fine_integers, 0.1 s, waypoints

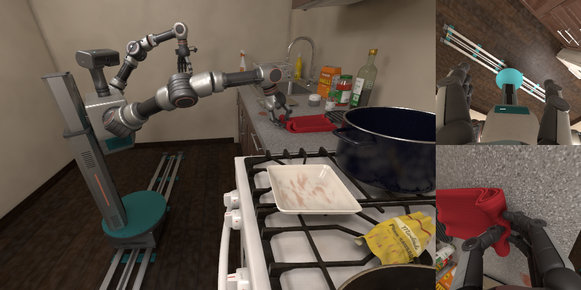R 699 -642 938, 32 -19 -93, -80 47 -38, 5, tips 0 -14 145, 23 -1 144, 0 9 147, -23 -1 144. L 556 60 1124, 0 0 -100, 0 -100 0, 126, tips 0 76 145, 23 -74 147, 0 -74 147, -23 -74 147. Base. Camera 43 -1215 1282, 43 77 -47, 86 -51 -7
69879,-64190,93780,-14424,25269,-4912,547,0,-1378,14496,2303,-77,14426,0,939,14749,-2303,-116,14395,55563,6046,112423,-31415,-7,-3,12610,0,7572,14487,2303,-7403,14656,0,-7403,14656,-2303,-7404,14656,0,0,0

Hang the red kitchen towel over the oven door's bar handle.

67837,-63942,100972,-14315,25323,-4937,0,0,1310,12970,2303,-918,14002,0,-879,13960,-2303,-924,13992,55542,6051,112440,-31417,-6,-8,12610,0,7573,14487,2303,-7403,14656,0,-7403,14656,-2303,-7404,14656,-32,-33,5
